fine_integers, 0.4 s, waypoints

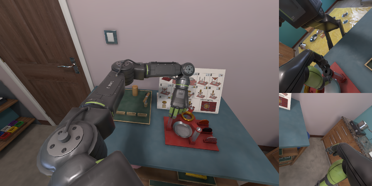R 423 -295 251, 0 0 -100, 100 0 0, 96, tips 15 -12 123, 21 106 124, 4 106 125, -13 107 122, -28 104 102. L 443 244 151, 0 -1 -100, 85 53 -1, 18, tips 15 -30 124, 24 -64 126, 6 -63 125, -10 -42 56, -22 -42 51. Base. Head 51 38. Camera 78 66 574, 50 61 -62, 77 -63 0
42300,-29515,25098,-22208,-22197,17,9600,1495,-1202,12307,2111,10564,12424,395,10632,12533,-1254,10668,12163,-2815,10435,10223,44314,24422,15076,15207,27442,-195,1797,1527,-3024,12426,2383,-6377,12593,643,-6264,12484,-994,-4247,5585,-2209,-4169,5103,0,0,0,8864,6647

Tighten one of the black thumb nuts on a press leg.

42279,-29548,25101,-22197,-22190,1,9600,1492,-1200,12307,2112,10562,12425,393,10631,12533,-1256,10666,12164,-2816,10434,10224,44361,24340,15075,25493,18327,3,327,1578,-4729,11896,2283,-5178,12193,615,-5601,12221,-994,-4347,5585,-2173,-4171,5094,-19,11,-1,8860,6647
